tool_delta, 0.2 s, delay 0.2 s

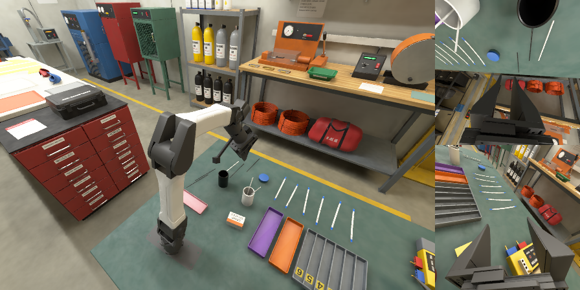R 549 542 145, -28 30 91, 73 -56 40, 75. L 105 526 550, 50 85 15, -48 13 87, 24. Camera 656, 0 64 77, 100 0 0

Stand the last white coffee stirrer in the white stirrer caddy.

L487556533485522485500
